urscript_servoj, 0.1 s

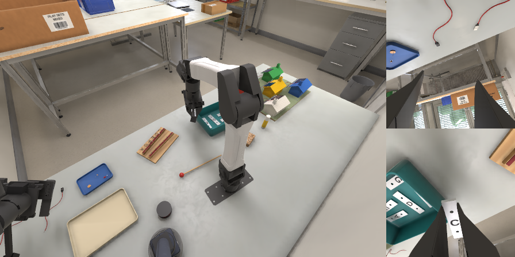R joints -4 8 99 63 95 17, 371 -323 106, 18 -11 -98, 37 93 -3, 19. L joints 11 -46 145 34 98 -25, 293 297 115, 74 -1 -67, 36 85 39, 75. Camera -93 -40 643, 57 -34 -75, -51 -86 0
servoj([-0.0652, 0.1367, 1.7242, 1.0929, 1.6644, 0.3034]) # right
rq_move(191) # right
servoj([0.1937, -0.8096, 2.5386, 0.5875, 1.7081, -0.4303]) # left
rq_move(0) # left

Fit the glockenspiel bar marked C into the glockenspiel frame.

servoj([-0.0023, 0.1405, 1.7233, 1.0851, 1.6539, 0.2289]) # right
rq_move(225) # right
